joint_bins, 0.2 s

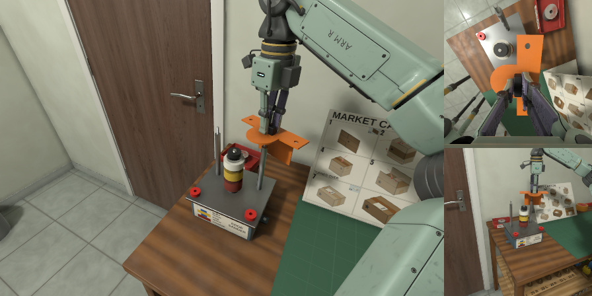R joints 38 115 -63 88 -63 116 1, 673 93 307, -1 0 -100, 88 -48 0, 13. Torso joints 618. Base. Head 22 35. Camera 237 32 545, 76 30 -58, 37 -93 0

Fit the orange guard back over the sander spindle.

106 125 125 121 121 127 93 0 128 128 128 128 128 128
